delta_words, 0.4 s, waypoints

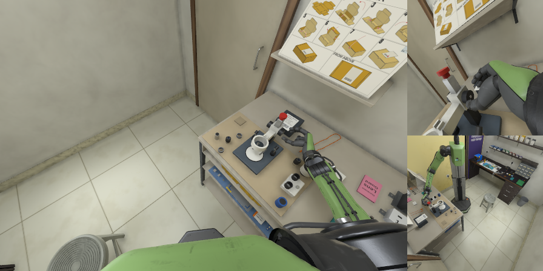R 405 634 453, -53 45 72, 73 -18 66, 44, tips 15 17 125, 24 76 126, 6 76 125, -10 40 66. Base. Camera 801, 0 82 58, 100 0 0

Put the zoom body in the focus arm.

R left 92 up 79 near 51 tipnear 14 ccw 2 tipright 15 open 1t500500500i500500500m500500500r500500500 B500500500
